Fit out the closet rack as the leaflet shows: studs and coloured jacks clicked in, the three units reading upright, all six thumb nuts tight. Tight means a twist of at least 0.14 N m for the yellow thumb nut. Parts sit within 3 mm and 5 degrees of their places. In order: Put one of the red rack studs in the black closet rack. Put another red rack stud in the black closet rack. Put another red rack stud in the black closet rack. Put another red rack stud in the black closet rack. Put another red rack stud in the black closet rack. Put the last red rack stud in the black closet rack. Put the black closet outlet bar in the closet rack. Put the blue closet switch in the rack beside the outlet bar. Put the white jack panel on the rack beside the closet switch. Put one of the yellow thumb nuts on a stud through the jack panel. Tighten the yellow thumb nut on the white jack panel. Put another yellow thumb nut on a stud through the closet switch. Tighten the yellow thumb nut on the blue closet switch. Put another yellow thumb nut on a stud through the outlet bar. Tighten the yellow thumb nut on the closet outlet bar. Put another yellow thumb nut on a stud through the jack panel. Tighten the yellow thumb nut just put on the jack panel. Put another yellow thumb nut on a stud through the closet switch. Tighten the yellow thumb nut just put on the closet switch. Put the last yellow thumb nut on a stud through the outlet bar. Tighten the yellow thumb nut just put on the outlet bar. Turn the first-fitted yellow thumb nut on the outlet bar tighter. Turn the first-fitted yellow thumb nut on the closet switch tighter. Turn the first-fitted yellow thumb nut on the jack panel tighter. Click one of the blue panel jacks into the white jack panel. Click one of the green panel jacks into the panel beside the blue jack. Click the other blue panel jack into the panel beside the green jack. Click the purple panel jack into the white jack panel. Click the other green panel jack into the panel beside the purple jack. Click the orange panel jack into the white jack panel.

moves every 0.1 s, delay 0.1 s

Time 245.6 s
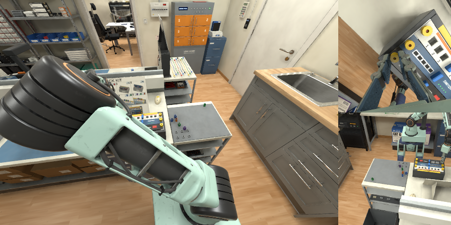C546 R429633352500600500553500585020e463526280

R500503498500556499500
R500503498500535499500e488511491
hold
R500503498499503500500
hold
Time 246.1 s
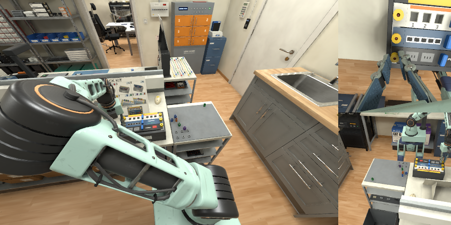C546 R429633352500600500589500546020e459529277

hold
R500500500500500500500
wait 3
R500500500500500500510
R500500500500500500508
hold
hold
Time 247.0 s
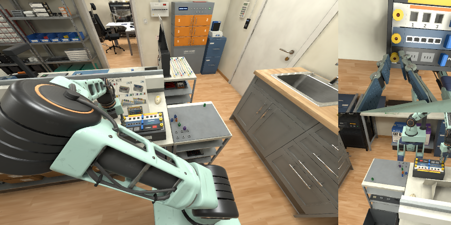C546 R429633352500600500589500546028e459529277

R500500500500499500500
R500501499500481500500
R500502498500458499500
R500502499500447499500
R499500500500444500500
